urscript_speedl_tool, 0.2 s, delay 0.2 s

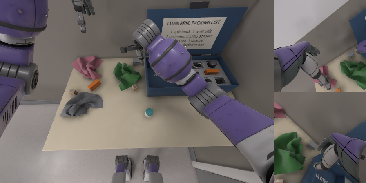R 22 392 420, 12 99 2, -13 0 99, 43, tips 15 18 125, 24 76 126, 7 76 126, -10 40 66. L -174 187 398, 0 100 0, 0 0 -100, 96, tips 15 12 123, 21 -106 124, 4 -106 125, -13 -107 122. Base. Head 0 60. Camera 1284, 0 87 50, 100 0 0

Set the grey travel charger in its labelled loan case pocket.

speedl(in_tool([0.038, 0.096, 0.053, -0.01, -0.01, -0.02]), a=5) # right
rq_move(140) # right
set_thumb([0.000, 0.000, 0.000]) # right
set_index([0.000, 0.000, 0.000]) # right
set_middle([0.000, 0.000, 0.000]) # right
set_ring([0.000, 0.000, 0.000]) # right
speedl(in_tool([0.000, 0.000, 0.000, 0.00, 0.00, 0.00]), a=5) # left
rq_move(0) # left
set_thumb([0.000, 0.000, 0.000]) # left
set_index([0.000, 0.000, 0.000]) # left
set_middle([0.000, 0.000, 0.000]) # left
set_ring([0.000, 0.000, 0.000]) # left
set_base([0.000, 0.000, 0.00])
set_head([0.00, 0.00])
